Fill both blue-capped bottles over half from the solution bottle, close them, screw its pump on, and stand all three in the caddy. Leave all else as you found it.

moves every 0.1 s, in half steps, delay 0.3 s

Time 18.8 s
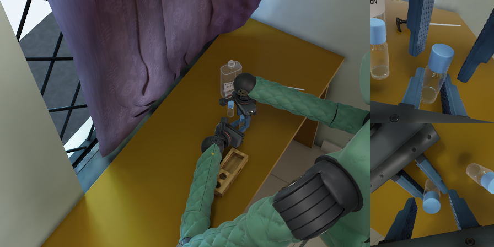C555 R532949565500600500456500590048e651914526 L535958568562531572576500435024e483909407

hold
hold
hold
hold
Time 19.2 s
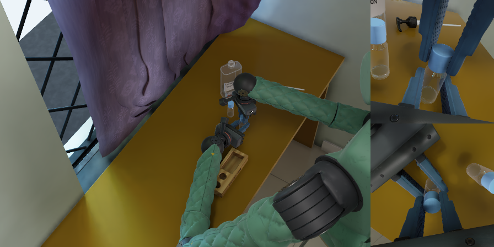C555 R533949565500600500456500590022e651914526 L535958568562531572576500435024e483909407

R500496500500454500500
R500496500500408500500e516458570
R502496500500384500500
R502496500502382500500
R502496500500380500500e514444579
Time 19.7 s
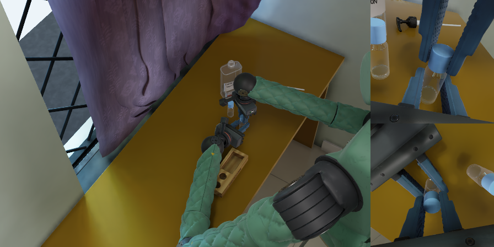C555 R532948565500600500447500585022e652913528 L535958568562531573576500435024e483909407

R502496500500382500500
R502496498500382500500
R502496498500384500500
R502496498500384500500e497444559
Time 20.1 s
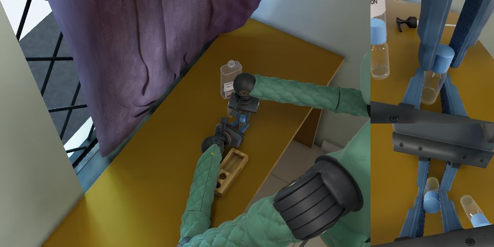C555 R532948565500600500402500519022e657903544 L535958568562531572576500435024e483909407

R502496498502382500500
R502496500502384500500
R502496500500384500500
R502496500500384500500
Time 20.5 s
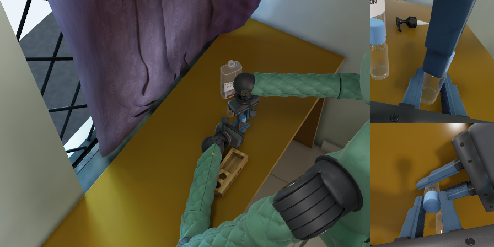C555 R532948565500600500420500440022e659892557 L535958568562531572576500435024e483909407

R502496500502384500500e486448542
R502496500502384500500
R502496500502386500500
R502496500502384500500
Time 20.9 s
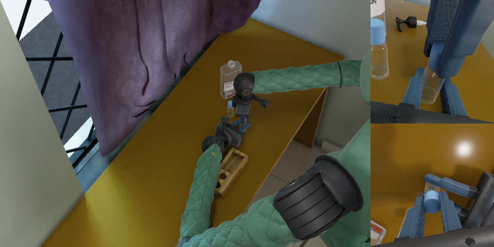C555 R532948565499600500491499400022e658882566 L535958568562531572576500435024e483909407

R502496500502382500500
R502496500502384500500
R502496500502384500500
R502496500502382500500e476454528
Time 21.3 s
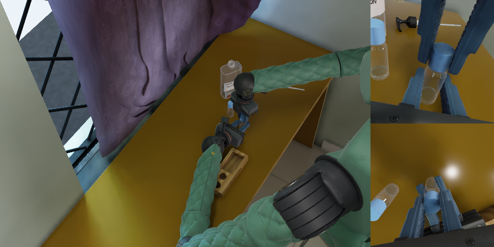C555 R532948565499600500567500426022e657872574 L535958568562531572576500435024e483909407

R500496500502384500500
R500496500502384500500
R500496500502382500500
R500496500502384500500
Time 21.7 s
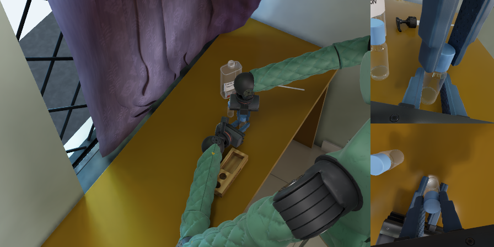C555 R533948565499600500600501500022e655863579 L535958568562531572576500435024e483909407

R500496500502390500500
R500496500502430500500
R500498500502472500500
hold
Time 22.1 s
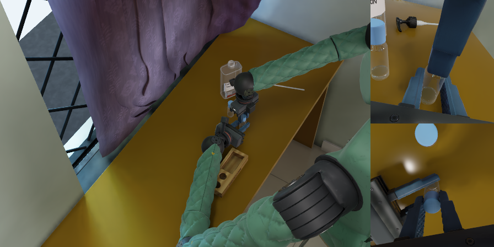C555 R533948565500600500567500574022e652854584 L535958568562531572576500435024e483909407

hold
R500498500500500500514
hold
hold
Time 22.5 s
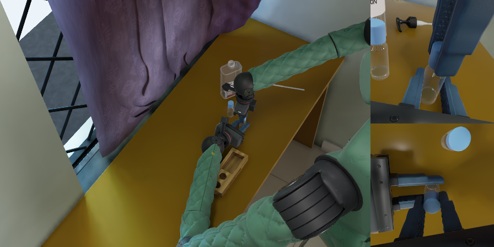C555 R533948565500600500541500591022e650851585 L535958568562531572576500435024e483909407

hold
R501496496502508500500
R501496496502546500500e495512495
R500498498500588500500
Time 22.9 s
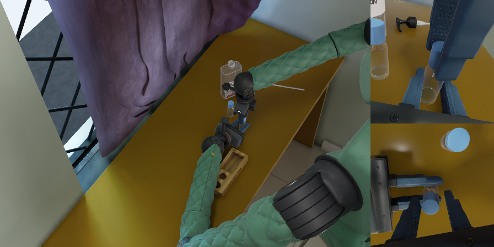C555 R533948565500600500541500591036e651851585 L535958568562531572576500435024e483909407

R500498498500612500500
R502498498500616500500
R502498498500616500500
R500498498500616500500
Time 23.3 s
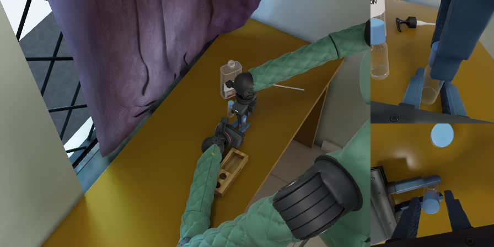C555 R532948565500600500567500574036e651854584 L535958568562531572576500435024e483909407

R500498498500616500500
R500498498502614500500e500538476
R500498498502616500500
R500496498500614500500
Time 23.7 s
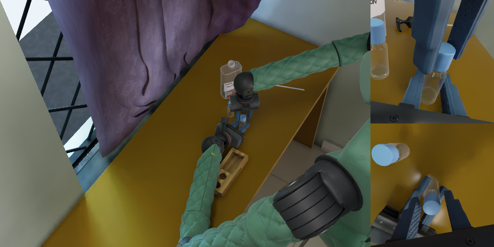C555 R533948565500600500600500499036e655863579 L535958568562531572576500435024e483909407

R502498498500614500500
R502498498500616500500
R500498498500612500500
R500498498500616500500e495546466
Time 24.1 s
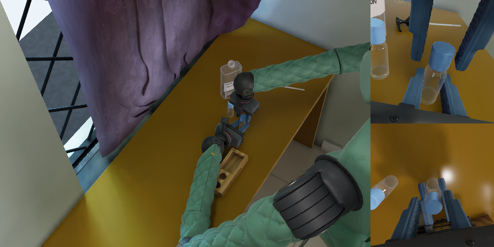C555 R532948565500600500575500434036e657871574 L535958568562531572576500435024e483909407

R500498498502616500500
R500498498502614500500
R500498498500614500500
R502498498500618500500
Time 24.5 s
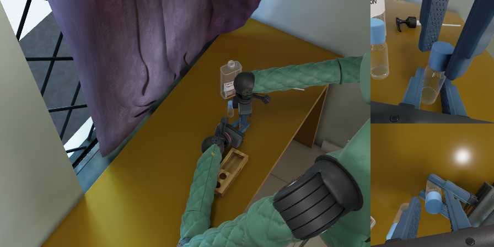C555 R533948565500600500490500400036e658881567 L535958568562531572576500435024e483909407

R502498498500614500500e489548451
R502498498500614500500
R500498498502614500500
R500498498502614500500
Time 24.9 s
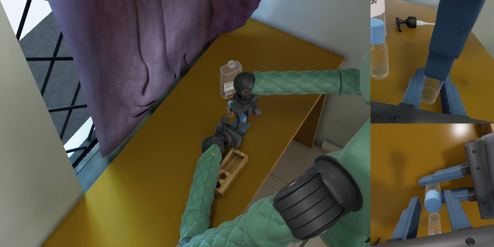C555 R532948565500600500420500440036e659892557 L535958568562531572576500435024e483909407

R500498498502616500500e475550437
R500498498500614500500
R500498498500612500500
R501498496500608500500e466544430
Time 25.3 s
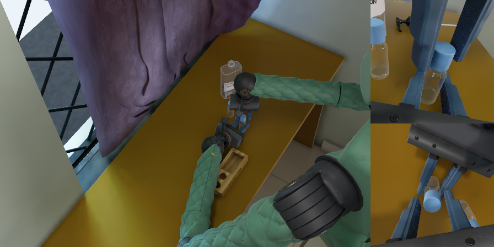C555 R533948565500600500402500519036e657902545 L535958568562531572576500435024e483909407

R502498498502568500500
R500496498502528500500
R500496500
R502498500502500500464
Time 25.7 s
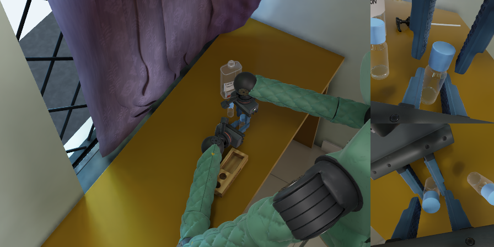C555 R533948565500600499446501584036e653913530 L535958568562531572576500435024e483909407

hold
hold
hold
R500498500500492500500
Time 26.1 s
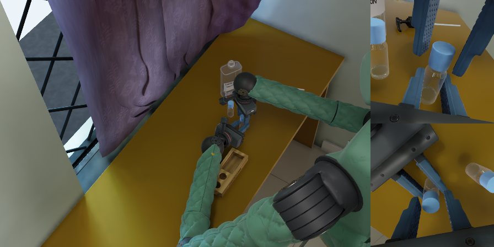C555 R533948565500600500457500590034e652914528 L535958568562531572576500435024e483909407

R500496500500454500500
R500496498500412500500
R500496500500388500500e518446580
R502496498500386500500
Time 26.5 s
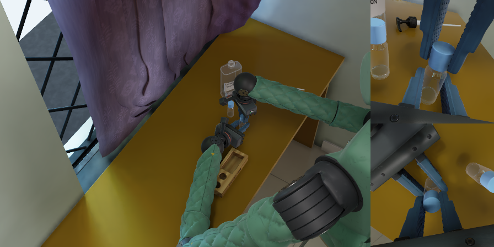C555 R533948565500600500455500589022e652914528 L535958568562531572576500435024e483909407

R502496498500384500500
R502496498500382500500
R502496498500384498500e500442569
R502496498500386498500
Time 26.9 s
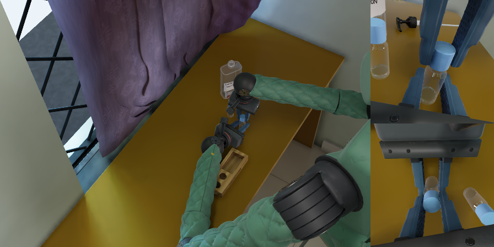C555 R532948565500600500408500539022e656904542 L535958568562531572576500435024e483909407

R502496498500384498500
R504496497500384500500
R504496499500384500500
R504496499502384498500e489448548
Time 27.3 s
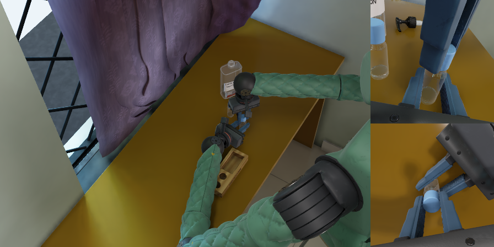C555 R532947565499600500410500457022e658893555 L535958568562531572576500435024e483909407

R502496500502384498500
R502496500502384500500
R502496500502386500500
R502496502502386500500
